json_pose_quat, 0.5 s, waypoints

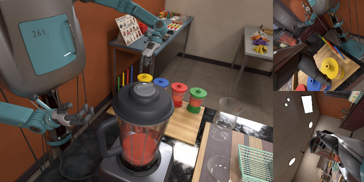R 382 -105 298, 46 73 51, 82 -57 8, 0, tips 65 95 80, 23 80 105, 5 84 111. L 327 397 187, 0 0 -100, 0 100 0, 71, tips 15 12 123, 15 -106 123, 6 -44 74. Base. Camera 731 -441 651, -39 73 -56, 86 51 5
{"right": {"position": [0.382, -0.105, 0.298], "rotation": [0.383, -0.422, -0.260, -0.780], "gripper": 0.000, "thumb": [0.065, 0.095, 0.080], "index": [0.023, 0.080, 0.105], "middle": [0.005, 0.084, 0.111]}, "left": {"position": [0.327, 0.397, 0.187], "rotation": [0.000, 0.000, 1.000, -0.001], "gripper": 0.071, "thumb": [0.015, 0.012, 0.123], "index": [0.015, -0.106, 0.123], "middle": [0.006, -0.044, 0.074]}, "base": [0.000, 0.000, 0.000]}

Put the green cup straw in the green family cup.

{"right": {"thumb": [0.064, 0.096, 0.080], "middle": [0.005, 0.085, 0.111]}, "left": {"position": [0.298, 0.321, 0.205], "rotation": [-0.001, 0.002, 1.000, -0.004], "gripper": 0.039, "thumb": [0.015, -0.011, 0.125], "index": [0.015, -0.081, 0.125], "middle": [0.006, -0.044, 0.075]}}
